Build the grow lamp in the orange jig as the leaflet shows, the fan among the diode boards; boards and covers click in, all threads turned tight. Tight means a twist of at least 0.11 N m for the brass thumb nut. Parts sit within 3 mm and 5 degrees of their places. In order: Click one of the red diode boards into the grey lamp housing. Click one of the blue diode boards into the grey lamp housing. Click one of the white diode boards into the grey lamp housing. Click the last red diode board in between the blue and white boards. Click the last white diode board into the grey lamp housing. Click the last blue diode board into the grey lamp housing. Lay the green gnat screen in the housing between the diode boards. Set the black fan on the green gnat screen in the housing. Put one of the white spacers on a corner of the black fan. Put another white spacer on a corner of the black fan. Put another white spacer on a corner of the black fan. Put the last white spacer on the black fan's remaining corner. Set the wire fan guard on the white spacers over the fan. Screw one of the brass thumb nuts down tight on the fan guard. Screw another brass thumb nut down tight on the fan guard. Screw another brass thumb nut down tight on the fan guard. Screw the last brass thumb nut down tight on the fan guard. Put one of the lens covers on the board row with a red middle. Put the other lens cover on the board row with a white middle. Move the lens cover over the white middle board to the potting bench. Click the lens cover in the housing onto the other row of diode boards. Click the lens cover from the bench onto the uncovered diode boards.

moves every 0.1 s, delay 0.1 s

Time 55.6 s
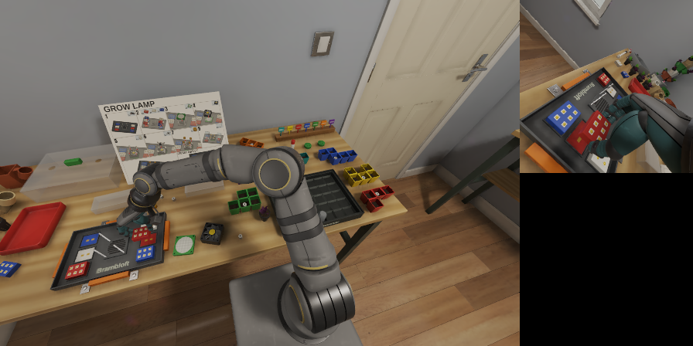C548 R411638315500600499404500473040t512514604i519566605m503566605e510568314

hold
hold
hold
R501503501501501500500t505542482i498471491m501483495
R501508502t505544480i498469490m501482495
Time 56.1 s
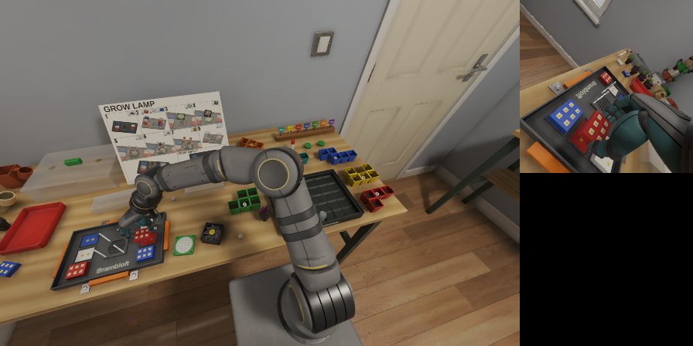C548 R411639316500600499404500473040t512514604i519566605m503566605e509569314

R501512501t506545479
R501512501
R501510501
R500508501
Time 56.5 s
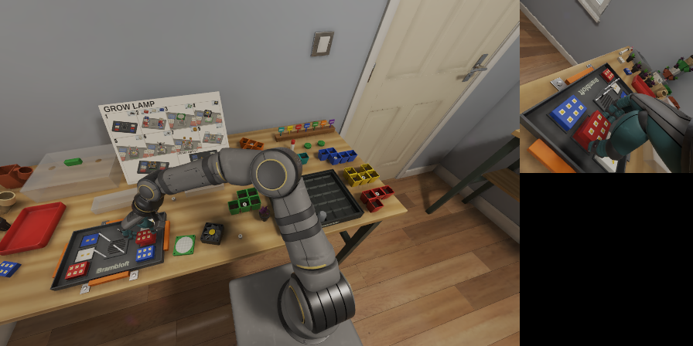C548 R411643316500600500403501474039t513514604i519566605m504566605e509570315

R500506500
R500504500t505543481i498470490
R501502500t505540483i498472491m500484495
R501502500t504539485i499473493
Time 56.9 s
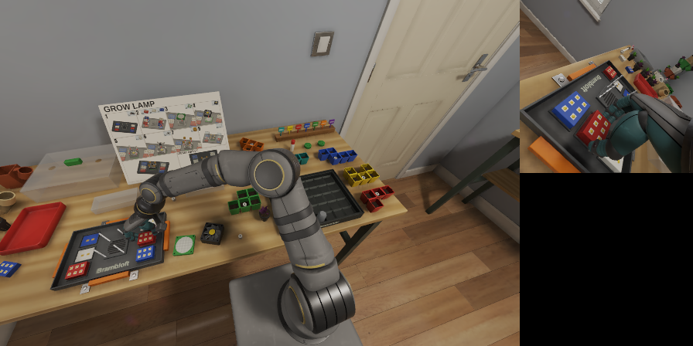C548 R411645316501600500403501474039t513514604i518566605m504566605e508570315

R501505500t504537486i500474493m500485496
R501509500i500475493m500486496
R501513501t503536487
R501516501t504540484i499473492m500484496
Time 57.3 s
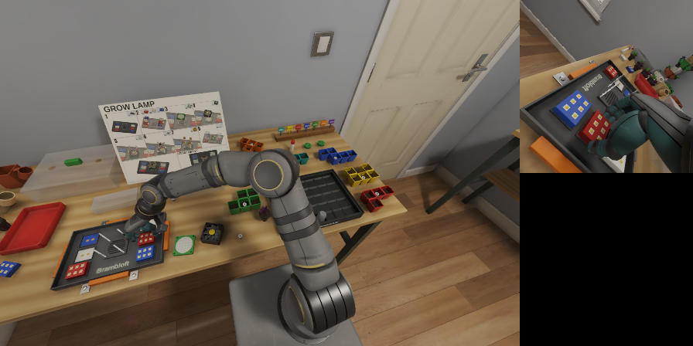C548 R411647316500600500403500474040t513514604i518566605m503566605e507571316

R501516501t505544480i499470490m500483495
Rt505546479i499470490
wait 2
R502509501
R502504501
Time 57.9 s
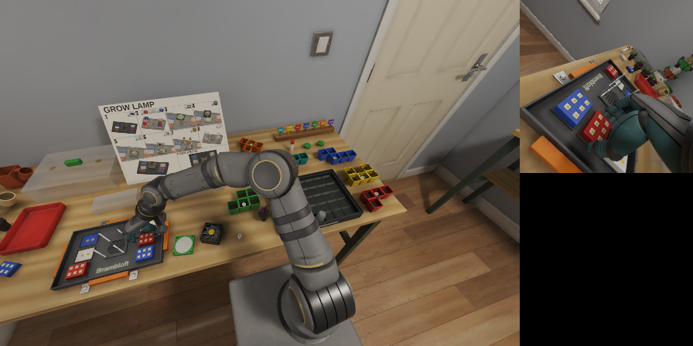C548 R410647316499600501403500474039t513513604i519565605m503565604e506571316

R501500501
R501497501500500499500
R501497501
hold
